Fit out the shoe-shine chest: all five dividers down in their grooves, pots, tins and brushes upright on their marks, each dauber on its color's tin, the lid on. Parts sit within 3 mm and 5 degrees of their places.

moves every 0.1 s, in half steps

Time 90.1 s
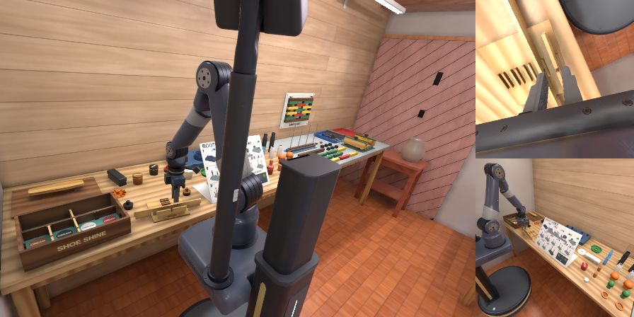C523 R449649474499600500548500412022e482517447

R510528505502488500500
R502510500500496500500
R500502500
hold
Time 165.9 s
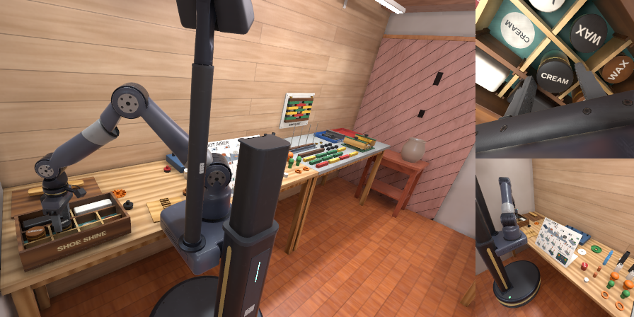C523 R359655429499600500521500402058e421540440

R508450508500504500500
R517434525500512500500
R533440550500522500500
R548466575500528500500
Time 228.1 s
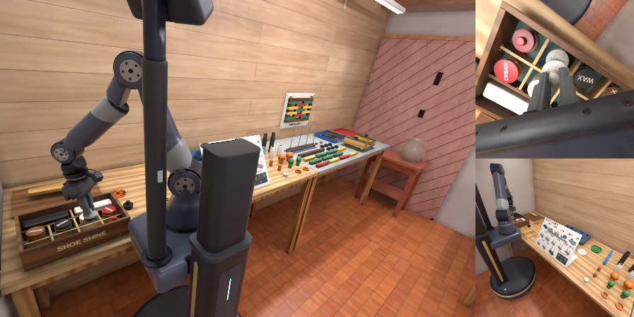C523 R384640429516599501502501400015e428517433

R504546496
R504560498
R502558500500500500500
R500550500
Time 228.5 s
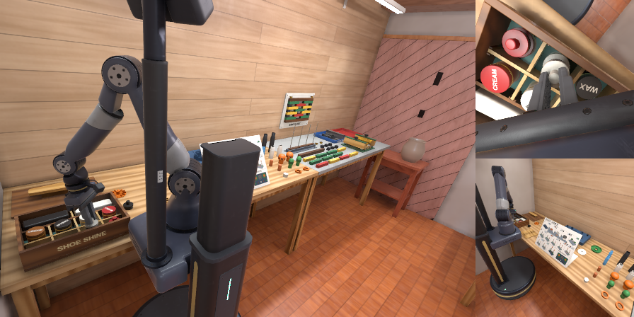C523 R385651429517599501503501400015e419522432

R500534500
R500520502
R500510502
hold
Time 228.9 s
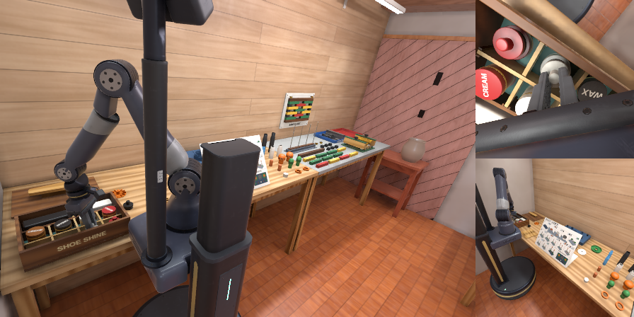C523 R385655429517599501503501400015e415524431

hold
R502502500500500500510
hold
hold
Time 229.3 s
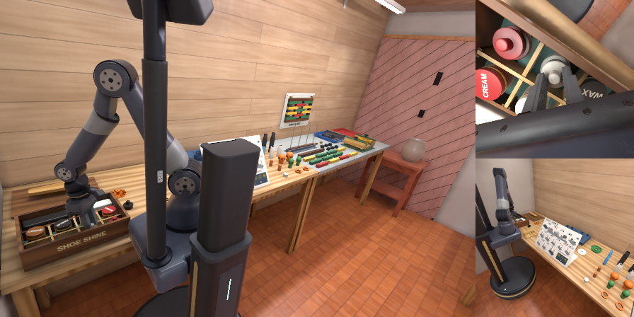C523 R385655429517599501503501400024e415524431

hold
R500498500
R500480500
R502458504500500500507
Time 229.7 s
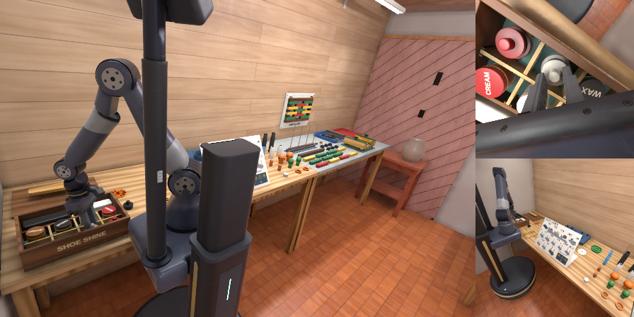C523 R385652429517599501503501400025e417523431

R505442524500500502500
R509440551500498506500
R517458579500498508500
R522482601500498508500
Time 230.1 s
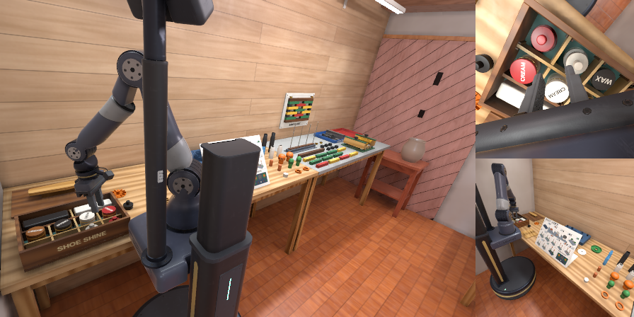C523 R387642441512599501504501400032e429517437

R522496611500498508500
R522500611500496508500
R524504612502496508500
R522508609502496508500
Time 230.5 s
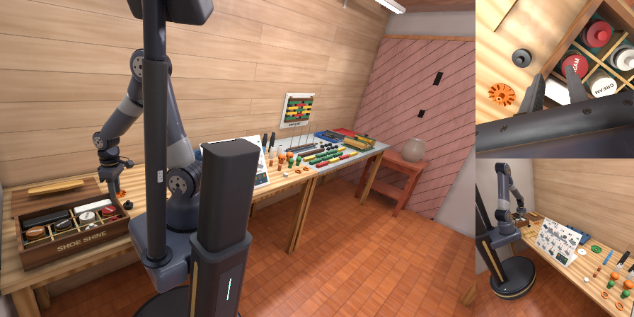C523 R393641465506600501506500400032e434515446

R520520605502498508500
R517534593502498508500
R511546557502498508500
R505552522500498506500
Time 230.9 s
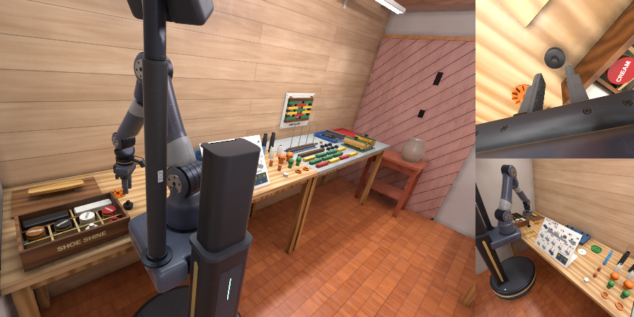C523 R396647481501600500507500400032e433518457

R502536504
hold
hold
hold
hold
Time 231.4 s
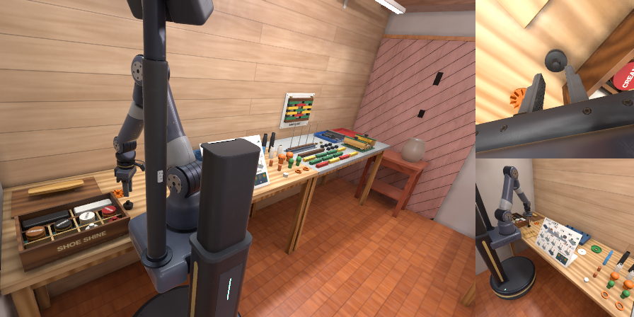C523 R396652481500600500508500400032e430519459

R498530498
R498556496
R498560496
R500548498
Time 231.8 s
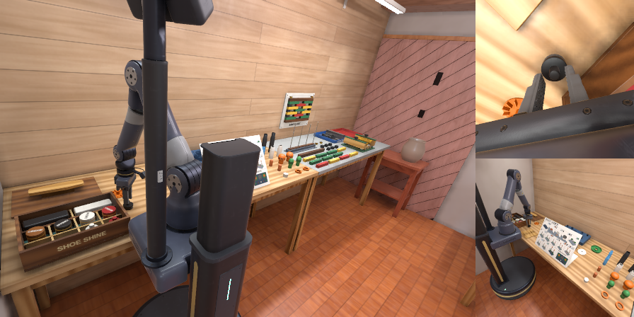C523 R395662481500600500508500400032e422524463

R500528500
R502512502
hold
R500502500
